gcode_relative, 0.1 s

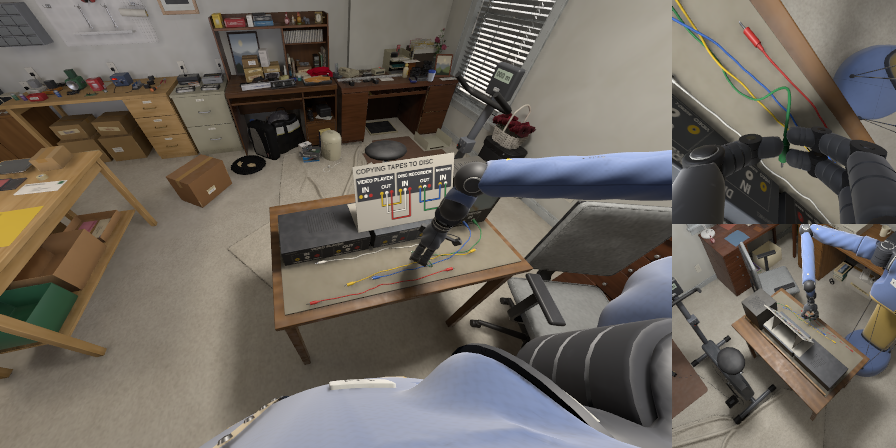R 527 -438 96, 8 9 -99, -73 68 1, 3, tips 0 -12 159, 15 12 159, -15 13 162. Base. Camera 130 -27 812, 65 -15 -75, -23 -97 -1

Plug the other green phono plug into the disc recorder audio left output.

G91 G1 X2.1 Y-25.0 Z-6.7 A-0.1 B0.1 C-6.0 S0.0
